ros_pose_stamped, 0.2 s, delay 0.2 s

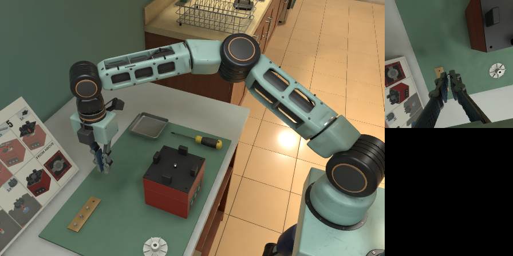R 637 106 174, -1 0 -100, -100 -2 1, 8. Base. Camera 223 575 855, 24 -70 -67, -93 -36 5
pose: {position: {x: 0.6368, y: 0.1060, z: 0.1744}, orientation: {x: 0.714, y: -0.700, z: -0.006, w: 0.003}}
gripper: {position: 0.0075}
base: {forward: 0.0000, left: 0.0000, turn_left: 0.000}

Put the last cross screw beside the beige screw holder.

pose: {position: {x: 0.6814, y: 0.1346, z: 0.0737}, orientation: {x: 0.709, y: -0.705, z: -0.001, w: 0.000}}
gripper: {position: 0.0000}
